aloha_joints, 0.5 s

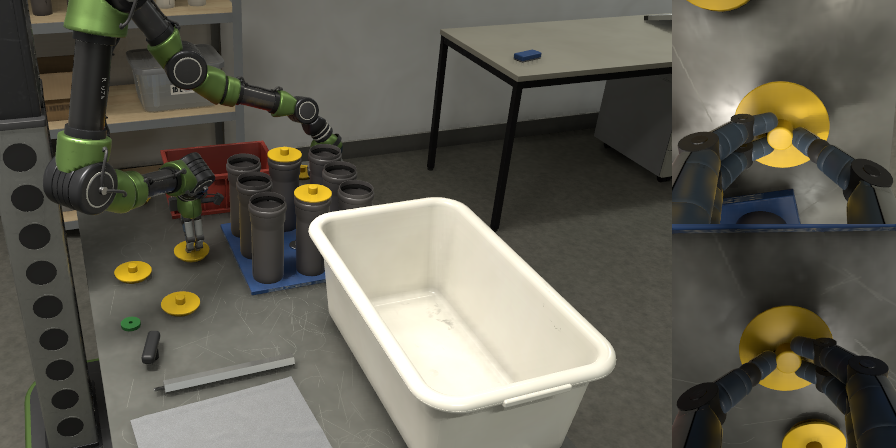R joints -41 -25 102 38 -57 110, 227 -20 42, 0 0 -100, 8 -100 0, 11, tips 0 -14 145, 12 14 146, -12 15 147. L joints -1 25 45 18 -33 153, 655 196 42, 0 0 -100, 96 -27 0, 11, tips 0 14 144, 12 -14 146, -12 -15 146. Torso joints 715. Base. Camera -24 -1627 1038, 32 80 -50, 94 -35 4
[-0.012, 0.443, 0.791, 0.308, -0.575, 2.672, 0.09, 0.000, 0.014, 0.144, 0.012, -0.014, 0.146, -0.012, -0.015, 0.146, -0.717, -0.439, 1.776, 0.665, -0.988, 1.926, 0.09, 0.000, -0.014, 0.145, 0.012, 0.014, 0.146, -0.012, 0.015, 0.147, 0.715, 0.000, 0.000, 0.000]

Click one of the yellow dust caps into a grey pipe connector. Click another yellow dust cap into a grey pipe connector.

[-0.025, 0.361, 1.259, 0.274, -0.968, 2.704, 0.00, 0.000, -0.006, 0.134, 0.012, 0.002, 0.139, -0.012, 0.004, 0.139, -0.693, -0.423, 2.091, 0.577, -1.247, 2.189, 0.00, 0.000, -0.002, 0.140, 0.012, 0.004, 0.142, -0.012, 0.004, 0.143, 0.716, 0.000, 0.000, 0.000]
